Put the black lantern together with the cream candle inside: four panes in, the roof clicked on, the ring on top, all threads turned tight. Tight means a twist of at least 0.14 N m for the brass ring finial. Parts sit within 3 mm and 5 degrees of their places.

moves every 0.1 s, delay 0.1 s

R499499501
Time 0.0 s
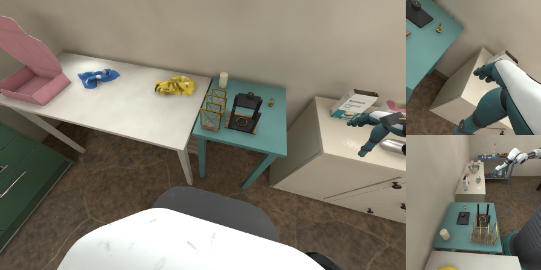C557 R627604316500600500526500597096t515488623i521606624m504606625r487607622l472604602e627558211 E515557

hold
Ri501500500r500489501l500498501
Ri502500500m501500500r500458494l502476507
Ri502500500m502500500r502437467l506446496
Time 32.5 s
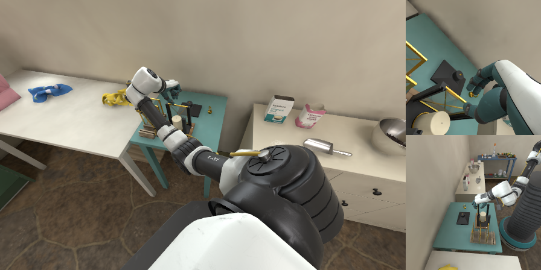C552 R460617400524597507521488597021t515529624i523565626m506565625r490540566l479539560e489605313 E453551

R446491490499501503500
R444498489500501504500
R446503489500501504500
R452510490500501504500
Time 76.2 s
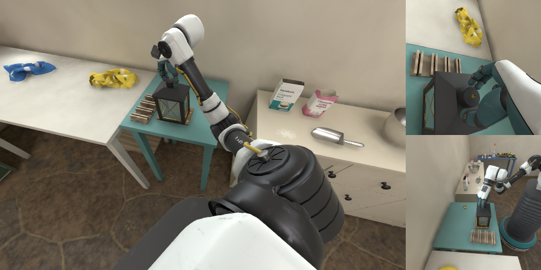C554 R473590387501600500429500570047t515516624i524577626m506578625r490540565l479538559e526600331 E453551

R509479506500498500500t501511499i499494499m500495499r500500499l500501499
R520491514500496500500t500505500i500498500m500498500r500501500l500501500
R530503523500493500500t500497501i500502501r500500501l500500501
R539514530500492500500t499494501
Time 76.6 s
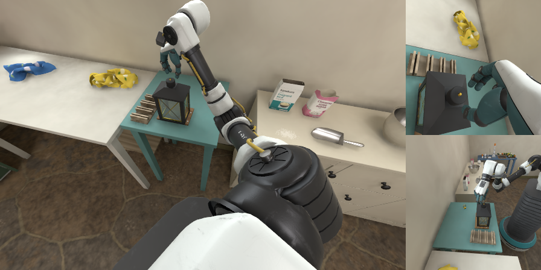C554 R480586392501600500425501566038t515522624i524574625m506575625r490540565l478539559e536593335 E453551

R543519533500491500500i500502500
R545522534500491501500
R544522534500492501500
R544524534500492500500
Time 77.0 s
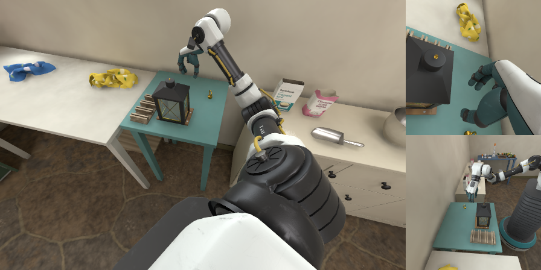C554 R496595405501600499418501557043t515518625i524576625m506576625r490540566l478539560e556584336 E453551

R544527534500492500500
R541531532500491500500
R538536530500492500500
R531541523500492500500
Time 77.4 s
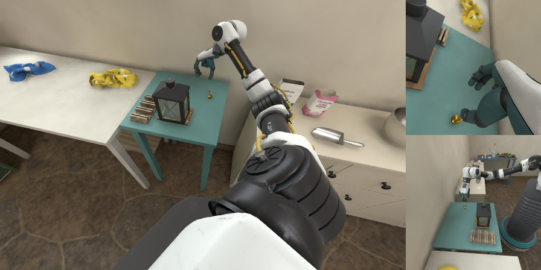C554 R512607419500600498412501547043t515518625i524576625m506576625r490540566l478539560e557581337 E453551

R522543516500492500500
R513540508501492500500
R506534503501494499500
R503522499501496499500
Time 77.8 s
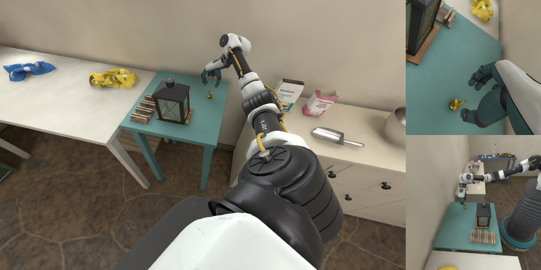C554 R519625424500600498407501538043t515518625i524576625m506576625r490540566l478539560e551582338 E453551

R500509498
hold
hold
R500499498t500502499i500499500
R500505498t500505499m500499500r500500499
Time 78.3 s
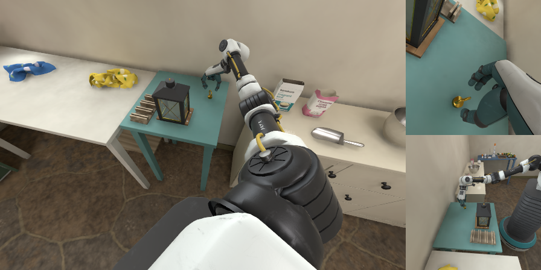C554 R519626424501600499407501537043t515518625i524576625m506576625r490540566l478539560e549583339 E453551

R500512499t501510499i500496500m500496500r500501498l501500498
R500518498t500503500i500499500m500499500r500500499l501500500
R499519498t500497500r500500501
R500519497l500500501
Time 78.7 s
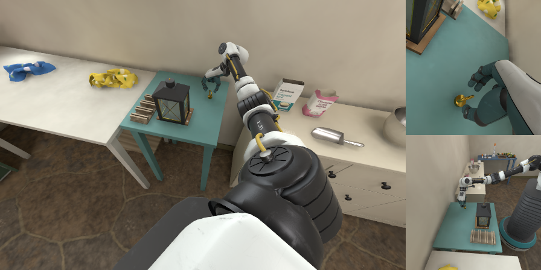C554 R519633424501600499407501537036t515523624i524574625m506574625r490540565l479539559e547584339 E453551

R500517497
R500515497
R500511497
R500505498
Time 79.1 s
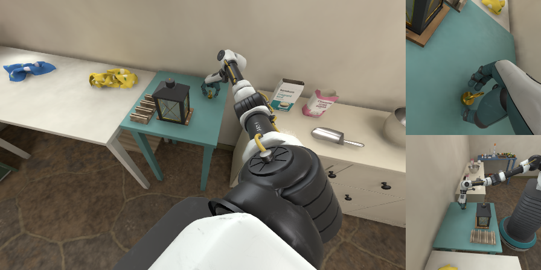C554 R519640424501600499407501537040t515519624i524574625m506574625r490540566l479539560e545585339 E453551

R500501498
hold
hold
hold
hold
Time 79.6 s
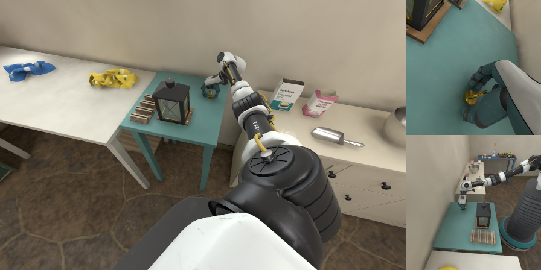C554 R519641424501600499407501537040t515519624i524574625m506574625r490540566l479539560e544585339 E453551

Rt500503500i500499500m500499500
R500499497501501500500t501515498i499493499m500494499r500500498l500500498
R500500497t502527493i499487497m500487496r500500497
R501501497t503531489i499483496m500485495r500500497l501500497
R500497498500500500500t499488503i501504502m500504502r500500502l500500501
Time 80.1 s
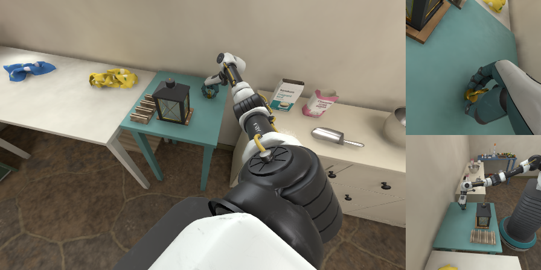C554 R519641424500600500407500538018t516535621i523568624m506568623r490540564l479539558e545585338 E453551

R500497497t499483503i501506502m500505502r500500502
R500497497t498482503i500507502m500506502l500500502
Rt499493501i500506501m500502501r500500501
Rt500501500
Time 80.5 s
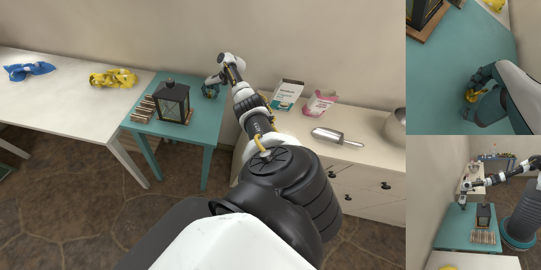C554 R519640424500600499407500538040t515518625i524572626m506573626r490540566l479539559e545585338 E453551

Ri500504500
Rt500508500i500495500m500494500
Rt500506500i500493500
Rt500505500m500494500
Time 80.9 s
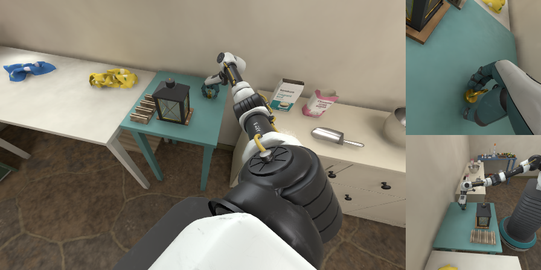C554 R519640424500600500407500538029t515525625i524570626m506568626r490540566l479539559e545585338 E453551

Rt500505499i500492499m500494499
Rt500505499
Rt500506499r500500499
Rt502520494i498490497m500490496r500500498l500500498
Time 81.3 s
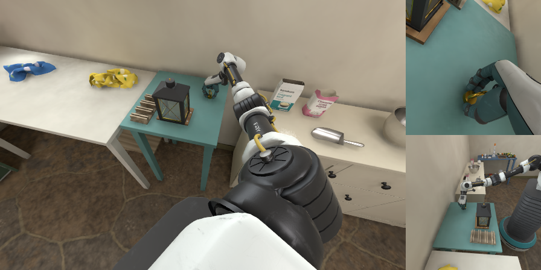C554 R519641424500600499407500538021t515528624i524564625m506565625r490540566l479539559e545585338 E453551

Rt504534485i497483494m499483492r500500497
Rt504537482i497481492m499481490r500500497l501500497
Rt504534485i497481493m499481491r500500497
Rt503530487i498482493m500483492r500500497l501501498
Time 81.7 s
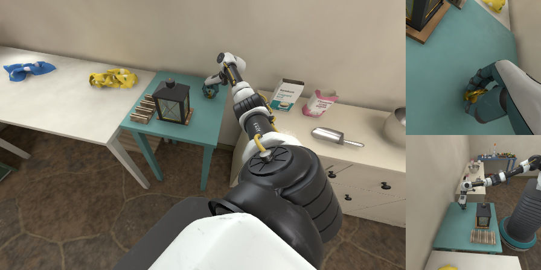C554 R519641424500600499407501538017t516532623i523564625m505563625r490540563l479539556e545585338 E453551

Rt502527488i498483494m501485493r500500497l501501498
Rt501523491i498487496m501488495r500500497l500500498
Rt501519494i498490497m501490497l500500498
Rt501516495i498492498m500492497r500501497l500500498
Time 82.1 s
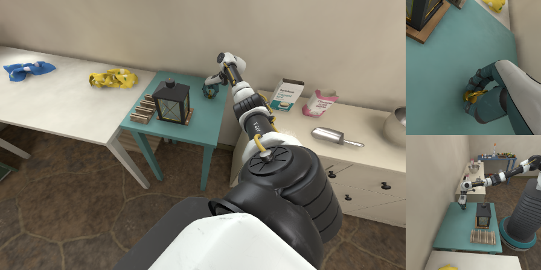C554 R519641424500600499407501538018t515531624i524563625m506564625r490540559l479540554e545585338 E453551

Rt500513496i499493498m500493497l500501498
R500493498t500511497i499495499m500494498e497493501
R500486498t500510497r499501499l500501499e496485501
R500476498t501514496i499493498m500492497l500501499e496476501
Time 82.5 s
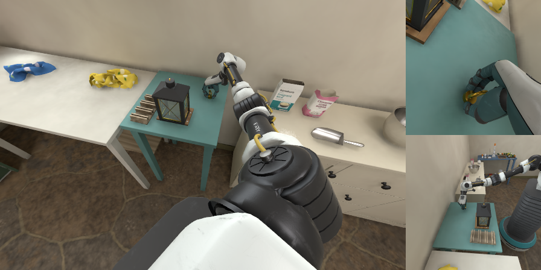C554 R519640424500600499407501538019t515530624i524563625m506564625r490541557l479541552e544585338 E453551

R500470497r500501499e497472501
R500470496r500501499e496471501
R500474496r500502499e495471501
R500476497e493470502
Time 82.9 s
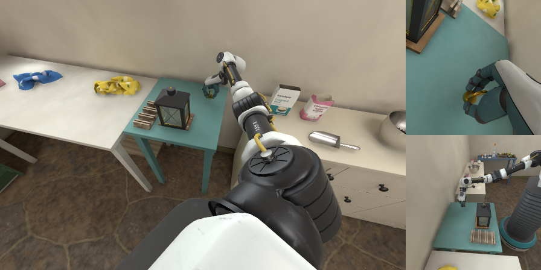C553 R516639427500600499407501538018t515530624i524563625m506564625r490543556l478542551e541585341 E453551

R500477497e494471502
R499477497e493470502
R500476497e494470502
R500477497e494470502
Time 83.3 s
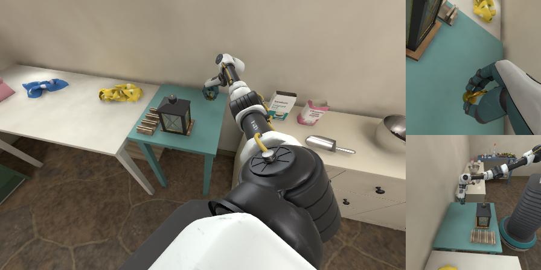C552 R515640428500600499407501537018t515530624i524563625m506564625r490543556l478542551e538582342 E453551

R500476497e495471502
R500478496e495471502
R500477496e495470502
R500477496e494468502
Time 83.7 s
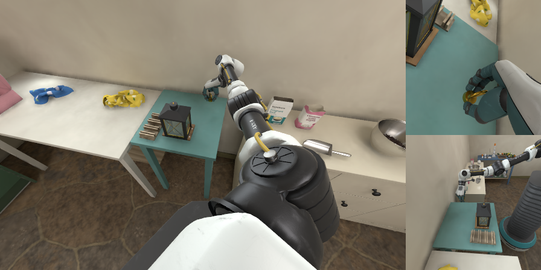C552 R514640429500600499407501537018t515530624i524563625m506564625r490543556l478542551e535581343 E453551

R500480496e490463505
R500487496e490470505
hold
hold
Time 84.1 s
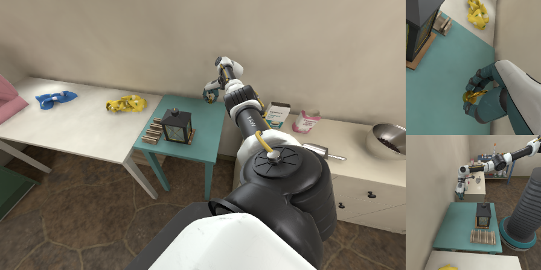C551 R513643429500600499407501537018t515530624i524563625m506564625r490543556l478542551e532578345 E453551

R500498496
hold
hold
R497492494
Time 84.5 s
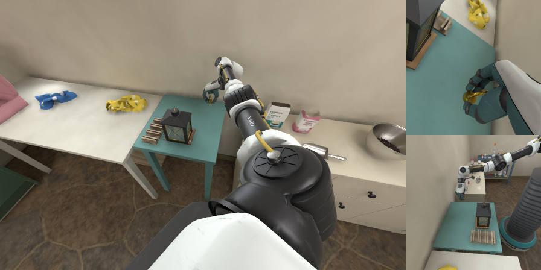C551 R513642429500600499407501537018t515530624i524563625m506564625r490543556l478542551e532578345 E453551

R491490489
R488488485
R483485480500499500500
R476479477
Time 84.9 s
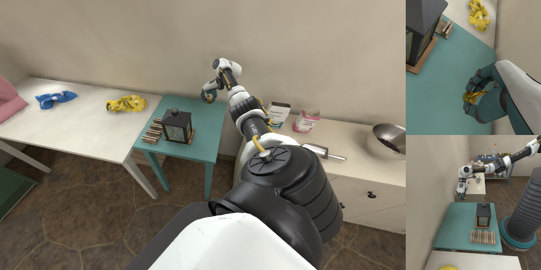C551 R508638424501600499407501537018t515530624i524563625m506564625r490543556l478542551e540588340 E453551

R468475472500498501500
R464471469
R462470466500498501500
R461470466
